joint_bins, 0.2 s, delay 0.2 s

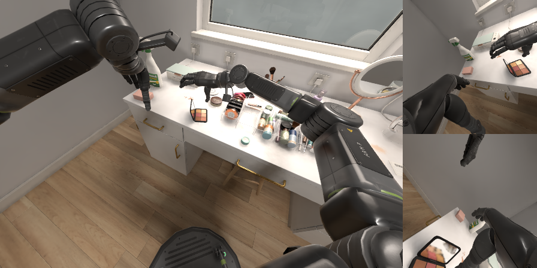R joints 89 46 -78 75 119 -34 -57, 690 -173 143, 44 28 -85, 39 80 46, 96, tips 15 -21 118, 21 114 119, 4 116 120, -13 116 116, -28 113 96. L joints 107 19 -73 94 62 -98 69, 558 18 249, 0 0 -100, -100 0 0, 96, tips 15 12 123, 21 -106 124, 4 -106 125, -13 -107 122, -28 -104 102. Torso joints 180. Camera 158 -27 506, 60 -22 -77, -29 -96 5

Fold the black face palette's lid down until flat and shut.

127 116 130 94 144 95 105 255 128 128 128 128 128 128 128 128 128 128 128 128 128 128 128 129 128 128 128 128 127 128 255 128 128 128 128 128 128 128 128 128 128 128 128 128 128 128 127
